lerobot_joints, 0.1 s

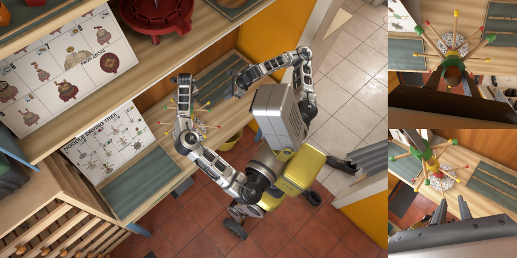R joints 94 61 -77 132 84 -78 -140, 403 -154 318, 42 27 -86, 54 -84 0, 26. L joints 108 5 -103 60 -69 90 32, 525 12 306, 0 0 -100, -35 -94 0, 46. Torso joints 488. Base. Camera 41 527 1471, 29 -33 -90, -78 -62 -2
{"right_j1.pos": 94.4, "right_j2.pos": 61.0, "right_j3.pos": -76.8, "right_j4.pos": 131.7, "right_j5.pos": 84.2, "right_j6.pos": -77.6, "right_j7.pos": -140.5, "right_grip.pos": 24, "left_j1.pos": 107.7, "left_j2.pos": 5.1, "left_j3.pos": -102.5, "left_j4.pos": 59.5, "left_j5.pos": -69.3, "left_j6.pos": 89.9, "left_j7.pos": 31.8, "left_grip.pos": 42, "t1.pos": 487.6, "forward.pos": 0.0, "left.pos": 0.0, "turn_left.pos": 0.0}

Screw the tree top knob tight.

{"right_j1.pos": 94.4, "right_j2.pos": 61.0, "right_j3.pos": -76.7, "right_j4.pos": 131.7, "right_j5.pos": 84.2, "right_j6.pos": -77.6, "right_j7.pos": -140.5, "right_grip.pos": 24, "left_j1.pos": 108.8, "left_j2.pos": 4.9, "left_j3.pos": -104.5, "left_j4.pos": 59.6, "left_j5.pos": -67.4, "left_j6.pos": 88.9, "left_j7.pos": 59.5, "left_grip.pos": 42, "t1.pos": 487.7, "forward.pos": 0.0, "left.pos": 0.0, "turn_left.pos": 0.0}
